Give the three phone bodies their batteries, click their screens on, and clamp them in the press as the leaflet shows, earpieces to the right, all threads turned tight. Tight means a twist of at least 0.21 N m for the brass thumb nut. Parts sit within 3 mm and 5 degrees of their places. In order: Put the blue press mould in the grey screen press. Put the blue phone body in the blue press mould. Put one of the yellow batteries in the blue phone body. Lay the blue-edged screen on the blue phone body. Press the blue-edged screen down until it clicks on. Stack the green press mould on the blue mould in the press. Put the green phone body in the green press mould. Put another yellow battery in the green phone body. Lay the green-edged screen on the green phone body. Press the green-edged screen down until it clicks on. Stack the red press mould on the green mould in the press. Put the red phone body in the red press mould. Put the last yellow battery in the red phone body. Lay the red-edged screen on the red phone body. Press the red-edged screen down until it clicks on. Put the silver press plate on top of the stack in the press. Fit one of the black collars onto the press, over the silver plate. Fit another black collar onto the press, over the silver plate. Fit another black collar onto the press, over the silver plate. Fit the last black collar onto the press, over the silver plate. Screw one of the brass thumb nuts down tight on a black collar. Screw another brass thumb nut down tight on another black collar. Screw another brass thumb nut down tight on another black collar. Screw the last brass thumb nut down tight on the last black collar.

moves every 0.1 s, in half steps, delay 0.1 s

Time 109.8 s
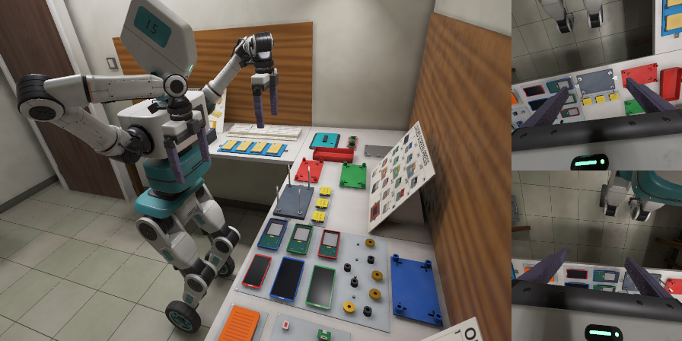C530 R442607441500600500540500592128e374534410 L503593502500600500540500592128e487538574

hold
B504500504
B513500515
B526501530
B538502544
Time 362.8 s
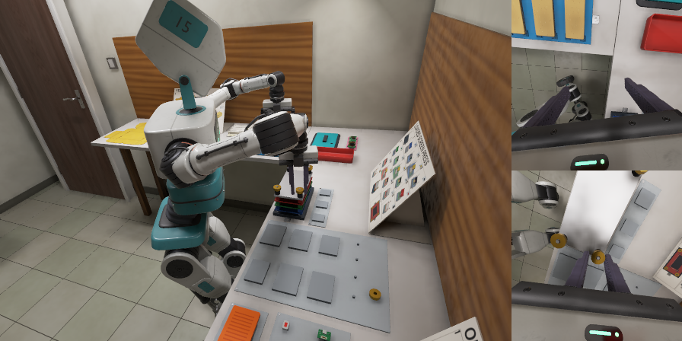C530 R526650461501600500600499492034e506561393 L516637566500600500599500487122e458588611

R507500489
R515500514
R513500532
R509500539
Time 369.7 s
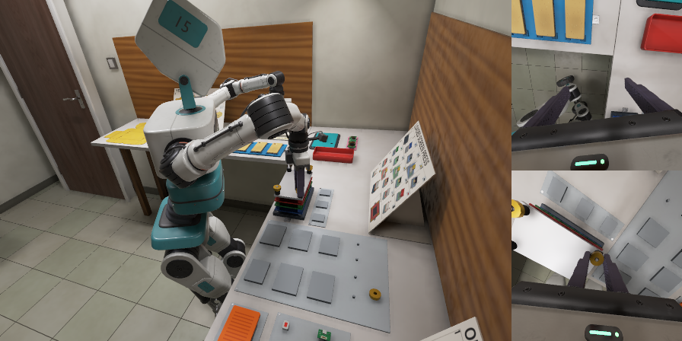C530 R527650463500600499508499400029e504553399 L516637566500600500599500487122e458588611

hold
hold
hold
R501500496498536500500
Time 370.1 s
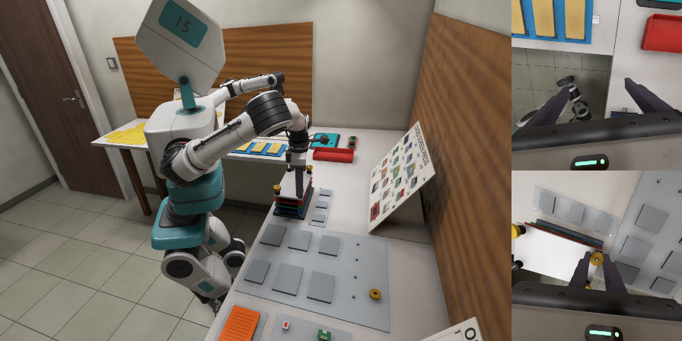C530 R527650463500600500483500401027e503551399 L516637566500600500599500487122e458588611

R501500496498566500500e492478517
R499500496498550500500
hold
hold
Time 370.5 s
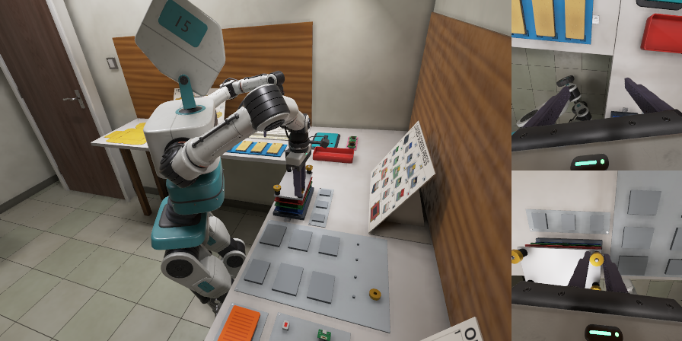C530 R527650463500600500455500411029e502548401 L516637566500600500599500487122e458587611

hold
R499500498500540502500e503508495
R499500498500576502500e503506497
R499500498498588500500e503506497
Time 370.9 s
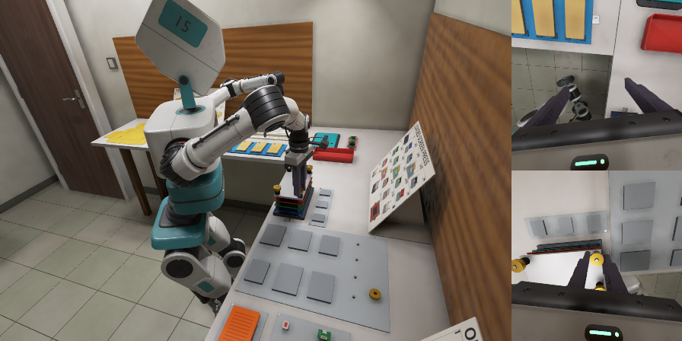C530 R527650463500600500438500422029e502549401 L516637566500600500599500487122e458588611

R499500498498582500500
R499500498500552500500
R499500498500520500514
hold
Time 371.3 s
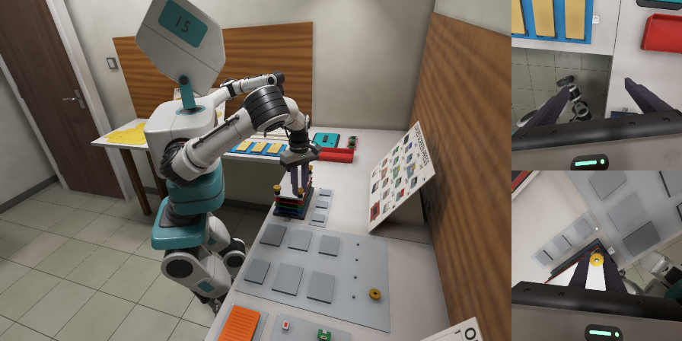C530 R527650463500600500409500458027e502549401 L516637566500600500599500487122e458588611

hold
hold
hold
hold
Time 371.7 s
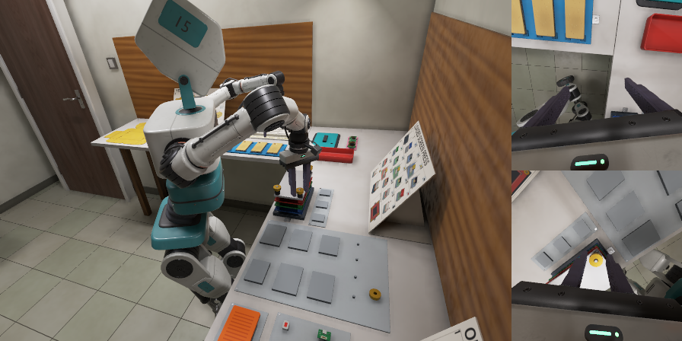C530 R527650462500600500409500459042e502549401 L516637566500600500599500487122e458588611

R500496502
R500474502
R500452498
R505452487500496500500
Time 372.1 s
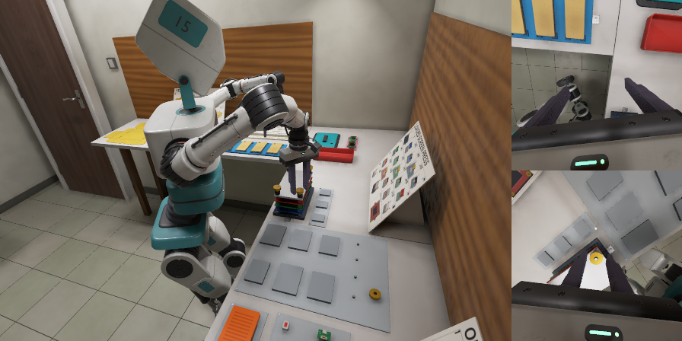C530 R527648463500600500409500460042e501548400 L516637566500600500599500487122e458588611

R513468472500490502500
R523494450500484502500
R532518428500478500500e497536437
R536530412500474500500e498554425
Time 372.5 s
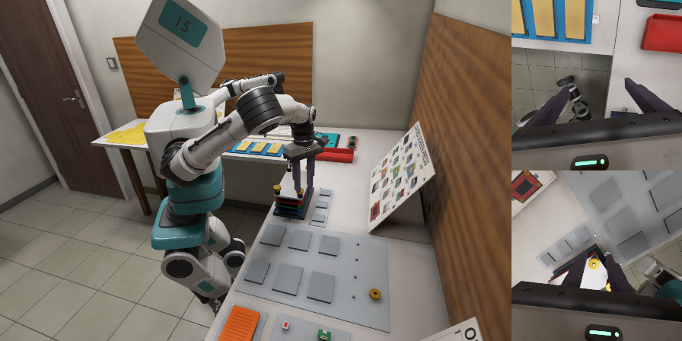C530 R530641457500600500412499453042e498547394 L516637566500600500599500487122e458588611

R539532407500472500500e494562422
R542532405500472500500e489560429
R542532403498472500500e484550440
R542532405498470500500e482552446
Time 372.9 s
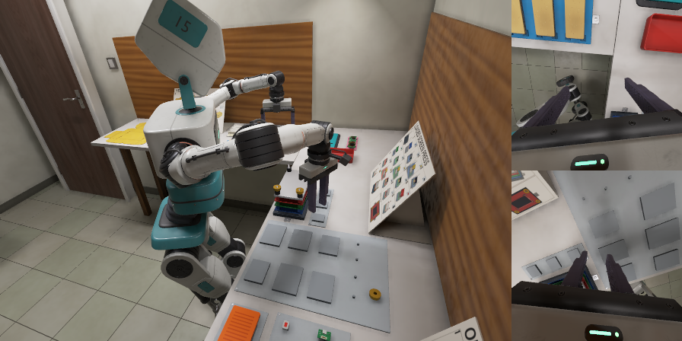C530 R539649434499600500425500434042e497560377 L516637566500600500599500487122e458588611

R542532405498470500500e481550452
R542532403499472498500
R542530405499472498500
R541530407500470500500
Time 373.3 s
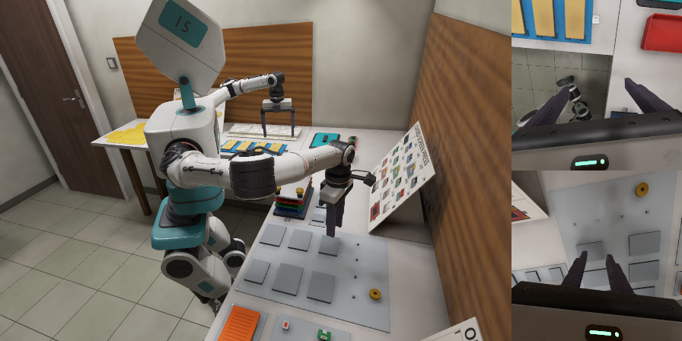C530 R549656413500600500441500419042e493570367 L516637566500600500599500487122e458588611

R542532405500470500500
R542532405499472498500
R542530405499472498500
R541530407498470500500
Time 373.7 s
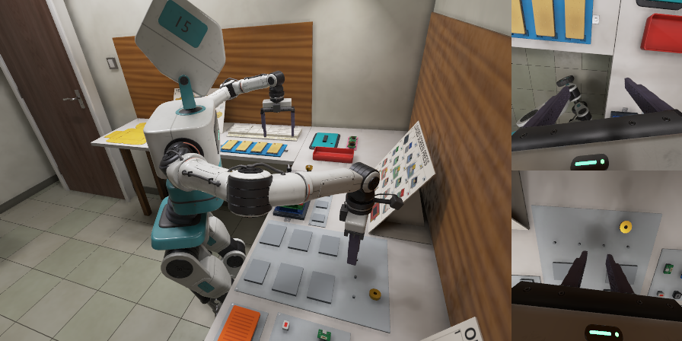C530 R558663392500600500460500408042e491577363 L516637566500600500599500487122e458588611

R538530413498472500500
R532524430499478498500e513516507
R523516450500484498500e510506509
R513508474e507504506
